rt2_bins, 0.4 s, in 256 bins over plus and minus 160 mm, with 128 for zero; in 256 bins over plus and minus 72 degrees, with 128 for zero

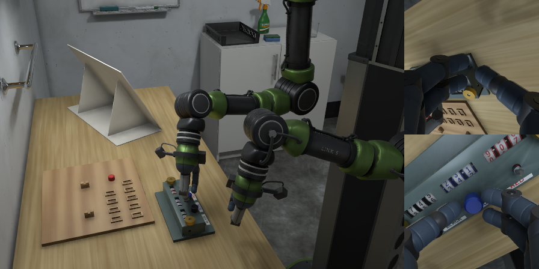R 417 -239 68, -4 -4 -100, -78 -62 6, 20, tips 0 -19 145, 12 18 147, -12 18 146. L 420 -60 114, -15 -39 -91, 75 55 -36, 6, tips 0 12 145, 12 -11 146, -12 -11 147. Base. Camera 963 460 710, -57 -67 -47, -77 64 1

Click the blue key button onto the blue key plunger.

0 126 126 136 132 124 128 235 128 132 128 128 123 128 128 123 128 128 128 128 128 128 128 243 128 128 128 128 128 128 128 128 128 128 128 128
